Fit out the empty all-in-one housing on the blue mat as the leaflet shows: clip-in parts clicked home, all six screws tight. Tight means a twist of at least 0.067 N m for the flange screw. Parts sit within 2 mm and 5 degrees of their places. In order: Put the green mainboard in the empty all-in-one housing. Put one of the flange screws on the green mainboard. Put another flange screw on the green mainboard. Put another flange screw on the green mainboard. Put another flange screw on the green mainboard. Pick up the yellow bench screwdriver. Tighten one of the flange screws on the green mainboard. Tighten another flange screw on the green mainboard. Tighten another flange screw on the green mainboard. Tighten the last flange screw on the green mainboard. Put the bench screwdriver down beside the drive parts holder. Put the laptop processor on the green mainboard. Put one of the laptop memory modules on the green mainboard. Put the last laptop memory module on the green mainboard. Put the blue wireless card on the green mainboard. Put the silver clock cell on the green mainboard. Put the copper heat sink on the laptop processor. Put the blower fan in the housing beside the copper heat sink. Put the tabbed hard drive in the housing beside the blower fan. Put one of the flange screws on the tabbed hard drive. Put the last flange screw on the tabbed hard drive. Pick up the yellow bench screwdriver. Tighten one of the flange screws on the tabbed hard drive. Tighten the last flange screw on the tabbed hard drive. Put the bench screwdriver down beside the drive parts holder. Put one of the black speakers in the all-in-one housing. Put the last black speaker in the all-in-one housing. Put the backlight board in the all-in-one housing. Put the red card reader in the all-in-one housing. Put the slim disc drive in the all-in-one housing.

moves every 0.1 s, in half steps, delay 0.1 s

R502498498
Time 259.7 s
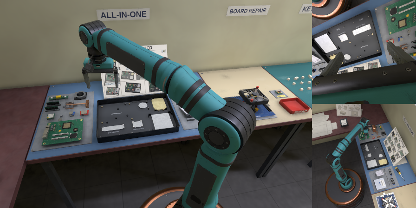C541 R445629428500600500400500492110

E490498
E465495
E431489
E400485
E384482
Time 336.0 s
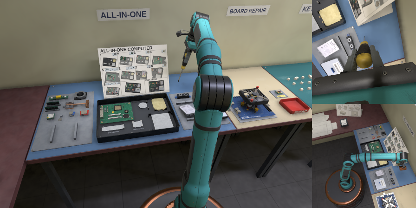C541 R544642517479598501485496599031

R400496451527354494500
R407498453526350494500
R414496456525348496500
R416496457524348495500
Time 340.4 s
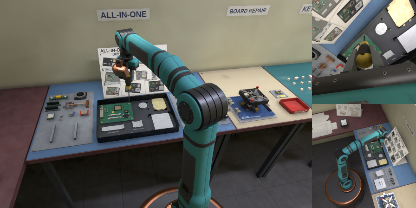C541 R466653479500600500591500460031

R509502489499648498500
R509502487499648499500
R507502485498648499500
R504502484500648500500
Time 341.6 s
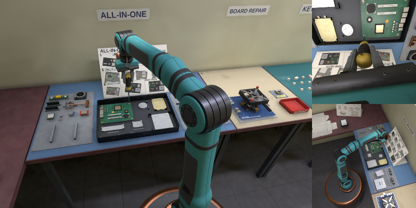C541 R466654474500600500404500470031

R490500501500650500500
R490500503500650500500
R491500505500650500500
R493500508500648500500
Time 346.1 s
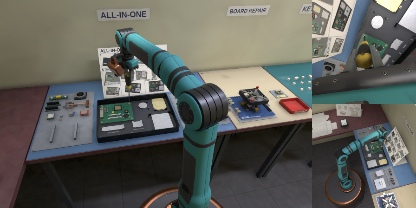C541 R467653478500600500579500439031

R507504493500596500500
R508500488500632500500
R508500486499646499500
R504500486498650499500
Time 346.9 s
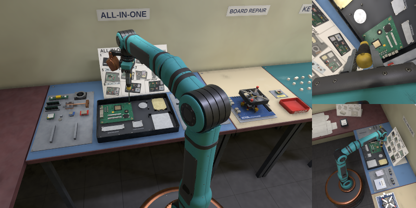C541 R467654476500600500476500403031

R492500488499646498500
R491500492499646498500
R491500492500646500500
R491500495500646500500
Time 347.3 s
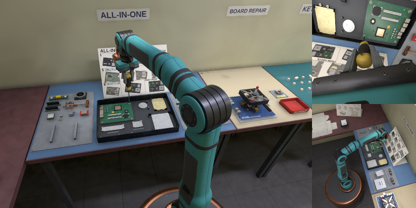C541 R466654475500600500414500450031

R491500497500646500500
R490500501500646500500
R490500503500648498500
R491500505499650498500
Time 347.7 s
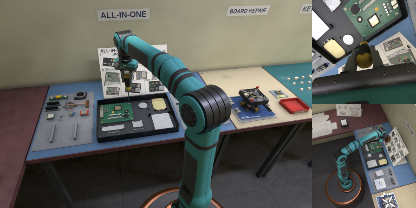C541 R465654474500600500404500526031

R495500507500652500500
R496500508500654500500
R500500510500654500500
R501500512500654500500
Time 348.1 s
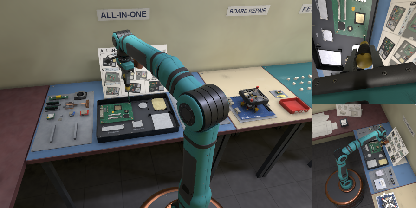C541 R463654476500600500454500589031

R503500511501654498500
R505500510500652498500
R505494507500618498500
R505484502500566500500
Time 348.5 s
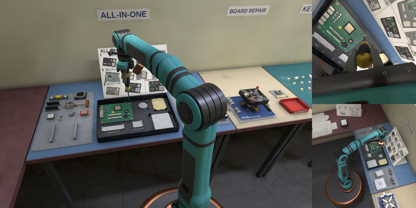C541 R463654477500600500535500594031

R503482498500494500500
R500484493500428500500
R498492490500382500500
R498498488500360500500
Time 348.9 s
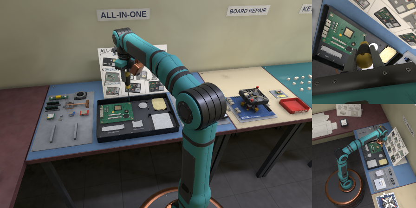C541 R463652478500600500548500588031

R501498485500352500500
R504496485500350502500
R507496486500350502500
R510496488502350501500
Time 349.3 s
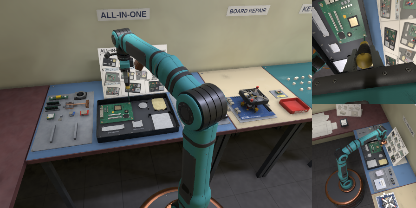C541 R463652476500600500473500596031

R510498489502348501500
R512498492502348501500
R512498493500348500500
R513496495500350500500
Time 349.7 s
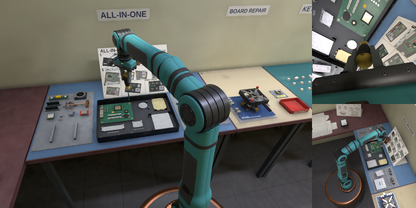C541 R464652474500600500411500546031

R513496496500352500500
R514496499500354500500
R514496502500356502500
R513496505499356502500
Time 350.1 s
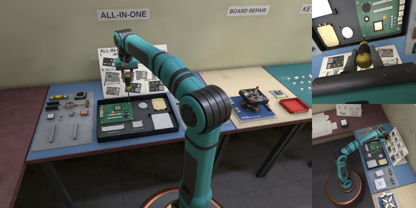C541 R466652474500600500406500467031

R512496507499354502500
R509496508500352500500
R507496510500352500500
R504496509500350500500
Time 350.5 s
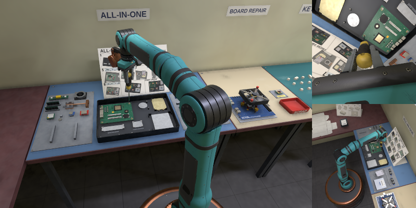C541 R467652475500600500457500410031

R502498510500348500500
R498498510500348500500
R496498510500348500500
R496498509500366500500
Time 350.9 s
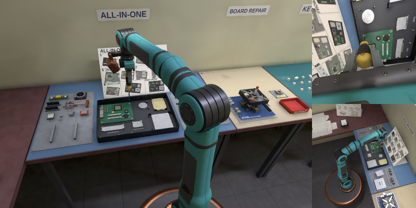C541 R467652477500600500537500407031

R498496506500408500500
R500496503500450500500
hold
hold
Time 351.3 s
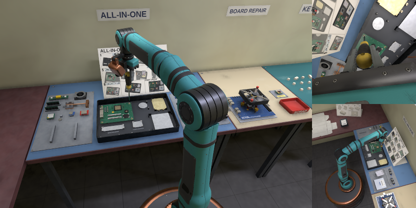C541 R467652479500600500582500443031

hold
hold
R503506498
R502512496500508500500
R506512494500546500500
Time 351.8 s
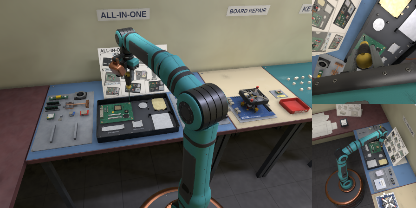C541 R467652479500600500584500446031

R506506491500590500500
R509502488499626498500
R507500487499644499500
R505500486498648499500
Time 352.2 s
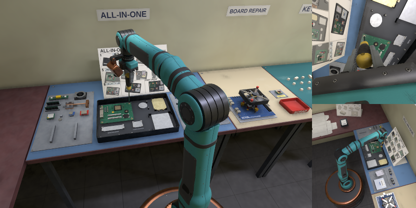C541 R467654478500600500559500419031

R504500486498650499500
R501500486500648500500
R498500486500648500500
R496500487500646500500
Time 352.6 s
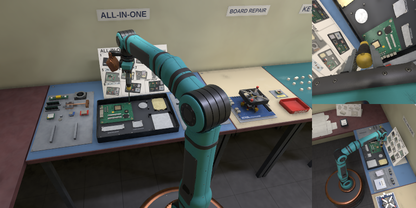C541 R468654476500600500482500402031

R493500488500646500500
R492500491500646500500
R490500493500646500500
R489500495500648500500
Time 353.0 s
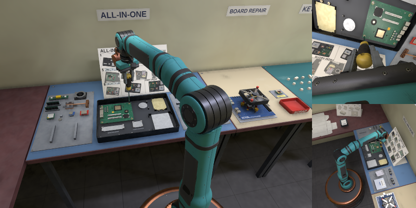C541 R466654475500600500417500444031

R490500498500648500500
R490500500500648500500
R490500502500648500500
R491500504500650500500
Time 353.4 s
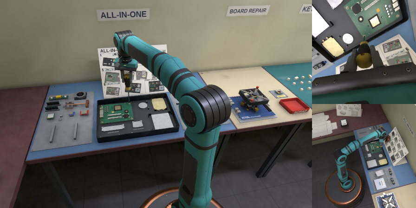C541 R465654474500600500402500520031

R492500508500652500500
R494500509500652500500
R498500511500654500500
R500500512500654500500
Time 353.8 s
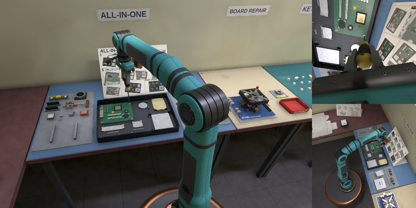C541 R463654475500600500448500585031

R502500511500654500500
R505500511500654500500
R507496508500630498500
R506488505500584500500
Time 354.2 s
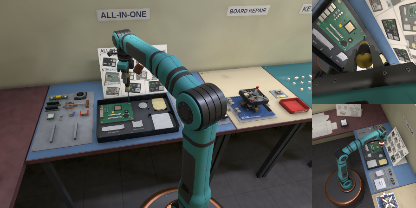C541 R463654477500600500528500596031

R504484498500518500500
R501484494502448499500
R497490490502396499500
R497496488500366500500
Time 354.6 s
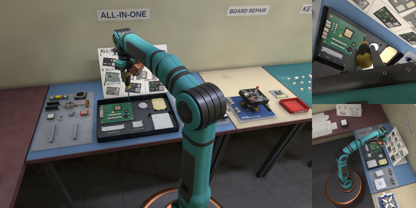C541 R463653478500600500551500586031

R500498485500354500500
R503496485500350500500
R506496486500348502500
R507496487500348502500
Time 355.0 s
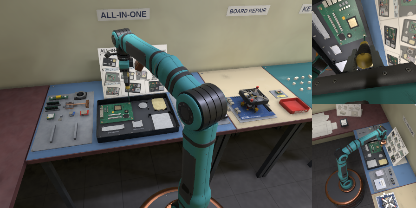C541 R463652476500600500479500598031

R509498489500348500500
R511498491502348501500
R515496492501350501500
R515496494501350502500
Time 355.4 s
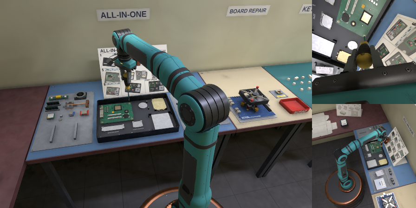C541 R464652475500600500414500551031

R514496497500352500500
R514496498500354500500
R514496501500354500500
R513496504500354500500
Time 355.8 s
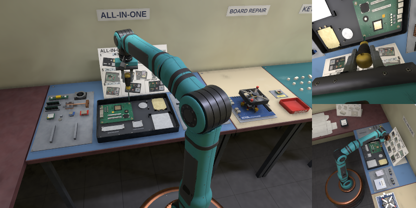C541 R466652474500600500404500473031

R511496505500354500500
R509498507500354500500
R508498509498352501500
R506496511498350501500
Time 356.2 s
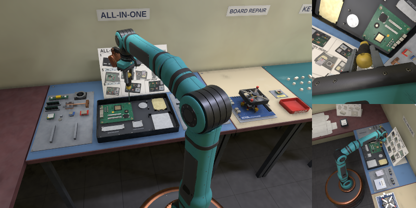C541 R467652475500600500452500412031

R504496511498350501500
R501496510500350500500
R497498510500348500500
R495498509500356500500
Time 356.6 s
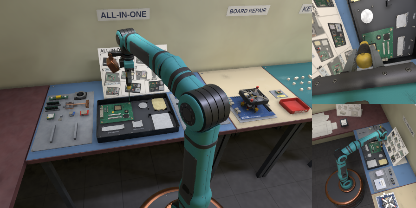C541 R468652477500600500531500405031

R497506505500394500500
R500512503500446500500
R505510496500520500500
R507506493500582500500
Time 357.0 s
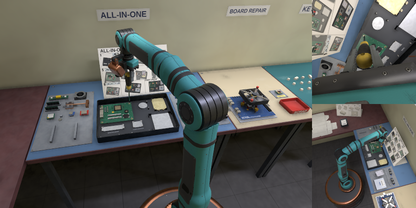C541 R467653478500600500581500442031

R509502488499624498500
R507500487499644499500
R505500486498650499500
R502500486498650499500
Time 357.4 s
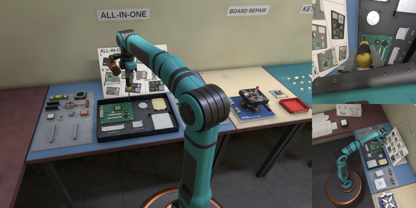C541 R467654477500600500541500409031

R501500486498648500500
R498500486500648500500
R496500487500648500500
R493500488499648498500
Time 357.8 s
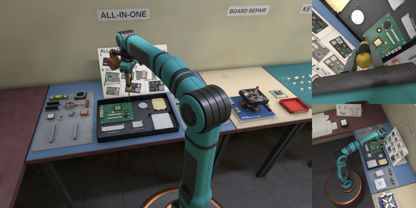C541 R467654476500600500463500407031

R492500491499648498500
R490500493500648500500
R490500493500648500500
R491500496500648500500
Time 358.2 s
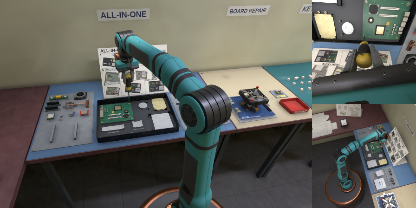C541 R466654474500600500408500462031

R490500500500648500500
R490500502500650500500
R491500504500652498500
R492500508500652500500
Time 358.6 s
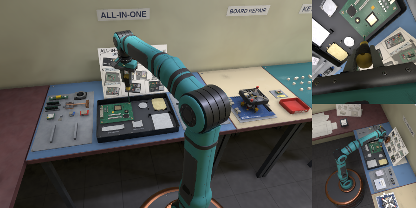C541 R464654474500600500408500539031

R494500509500654500500
R499500510500654500500
R500500512500656500500
R502500511500654500500
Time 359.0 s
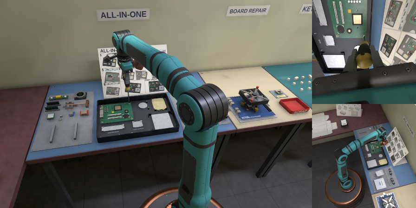C541 R463654476500600500467500594031

R505500511500654498500
R507500508500634498500
R506500505500590500500
R505500502500548500500
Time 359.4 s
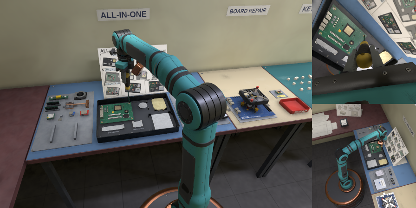C541 R463654478500600500546500589031

hold
hold
hold
hold
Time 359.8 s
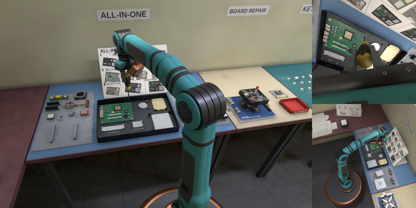C541 R463654478500600500563500578031

R502492499502496499500
R500484497502486499500
R501484494502448499500
R498486491502404499500
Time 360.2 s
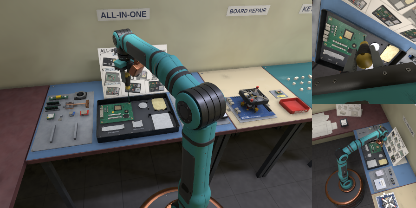C541 R463653478500600500560500580031

R498494487500372500500
R499496485500356500500
R502498485500352500500
R505496486500348500500
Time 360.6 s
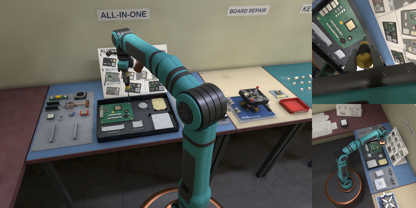C541 R463653477500600500498500600031

R506496487500348500500
R508496488499348502500
R511498490499348502500
R514498491499348501500
